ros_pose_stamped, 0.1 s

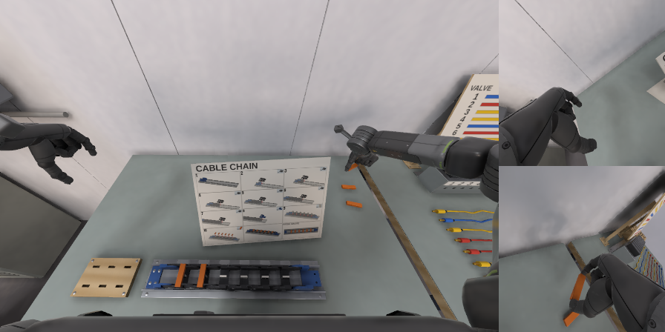R 558 -448 85, 0 0 -100, 48 -87 0, 34, tips 15 13 124, 15 80 125, 7 45 63, -10 43 56, -22 41 51. L 340 401 334, 1 0 -100, -100 1 -1, 48, tips 15 -3 124, 15 -90 126, 7 -43 74, -10 -40 66, -22 -39 60. Base. Head 0 48. Camera 71 1 626, 67 0 -74, 0 -100 0
right_pose: {position: {x: 0.5579, y: -0.4481, z: 0.0853}, orientation: {x: -0.968, y: -0.250, z: 0.002, w: 0.001}}
right_gripper: {position: 0.0341}
right_thumb: {thumb_x: 0.0148, thumb_y: 0.0134, thumb_z: 0.1244}
right_index: {index_x: 0.0152, index_y: 0.0800, index_z: 0.1253}
right_middle: {middle_x: 0.0067, middle_y: 0.0451, middle_z: 0.0629}
right_ring: {ring_x: -0.0102, ring_y: 0.0434, ring_z: 0.0557}
right_little: {little_x: -0.0218, little_y: 0.0414, little_z: 0.0511}
left_pose: {position: {x: 0.3400, y: 0.4005, z: 0.3343}, orientation: {x: -0.704, y: 0.710, z: 0.000, w: 0.003}}
left_gripper: {position: 0.0483}
left_thumb: {thumb_x: 0.0150, thumb_y: -0.0032, thumb_z: 0.1245}
left_index: {index_x: 0.0149, index_y: -0.0899, index_z: 0.1257}
left_middle: {middle_x: 0.0065, middle_y: -0.0431, middle_z: 0.0743}
left_ring: {ring_x: -0.0102, ring_y: -0.0397, ring_z: 0.0659}
left_little: {little_x: -0.0217, little_y: -0.0387, little_z: 0.0596}
base: {forward: 0.0000, left: 0.0000, turn_left: 0.000}
head: {pan: -0.001, tilt: 0.837}

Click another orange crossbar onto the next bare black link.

right_pose: {position: {x: 0.5270, y: -0.4348, z: 0.0948}, orientation: {x: -0.972, y: -0.235, z: 0.000, w: 0.000}}
right_gripper: {position: 0.0191}
right_thumb: {thumb_x: 0.0171, thumb_y: 0.0435, thumb_z: 0.1182}
right_index: {index_x: 0.0183, index_y: 0.0502, index_z: 0.1184}
right_middle: {middle_x: 0.0067, middle_y: 0.0452, middle_z: 0.0629}
right_ring: {ring_x: -0.0104, ring_y: 0.0437, ring_z: 0.0554}
right_little: {little_x: -0.0213, little_y: 0.0414, little_z: 0.0512}
left_pose: {position: {x: 0.3398, y: 0.4005, z: 0.3344}, orientation: {x: -0.704, y: 0.710, z: -0.001, w: 0.003}}
left_gripper: {position: 0.0484}
left_thumb: {thumb_x: 0.0151, thumb_y: -0.0035, thumb_z: 0.1245}
left_middle: {middle_x: 0.0066, middle_y: -0.0431, middle_z: 0.0744}
left_ring: {ring_x: -0.0103, ring_y: -0.0405, ring_z: 0.0663}
left_little: {little_x: -0.0214, little_y: -0.0387, little_z: 0.0596}
base: {forward: 0.0001, left: 0.0000, turn_left: 0.000}
head: {pan: 0.001, tilt: 0.837}
